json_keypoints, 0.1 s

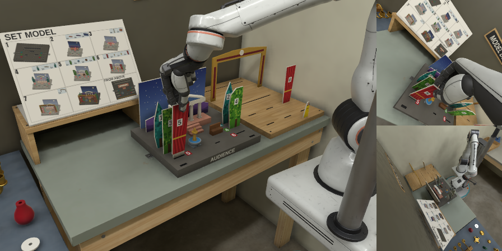R 437 332 1021, 8 -18 -98, 99 10 7, 0, tips 22 55 176, 34 76 178, 9 77 178, -14 61 79, -31 59 72. Base. Camera -344 761 1436, 76 -44 -48, -50 -86 1
{"arm": {"points": [427.2, 353.6, 1138.8, 427.4, 330.9, 1020.5, 447.3, 332.9, 1021.9], "thumb": [21.6, 55.4, 176.5], "index": [33.8, 76.1, 178.0], "middle": [9.2, 76.8, 177.7], "ring": [-14.1, 61.3, 79.1], "little": [-31.1, 59.3, 72.2]}, "base": [0.0, 0.0, 0.000]}

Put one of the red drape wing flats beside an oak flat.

{"arm": {"points": [426.7, 354.2, 1136.1, 426.9, 331.5, 1017.8, 446.8, 333.4, 1019.2], "thumb": [22.9, 71.2, 171.4], "index": [31.8, 67.9, 175.0], "middle": [8.0, 69.0, 174.7], "ring": [-14.4, 61.8, 78.6], "little": [-30.5, 59.2, 72.3]}, "base": [0.1, -0.1, 0.000]}
